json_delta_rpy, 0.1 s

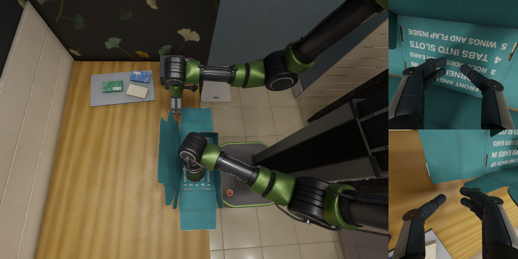R 508 -228 911, 2 39 -92, 6 92 39, 26, tips 0 -22 145, 12 21 147, -12 21 147. L 436 26 885, -12 -22 -97, -1 97 -22, 26, tips 0 22 145, 12 -21 147, -12 -21 147. Base. Camera 505 143 1675, -8 -33 -94, -100 6 7

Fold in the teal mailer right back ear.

{"right": {"position": {"x": 4.7, "y": 16.3, "z": -6.1}, "rotation": {"roll": 0.7, "pitch": -0.1, "yaw": 0.0}}, "left": {"position": {"x": 0.4, "y": 0.0, "z": -0.2}, "grip": 0.36}}
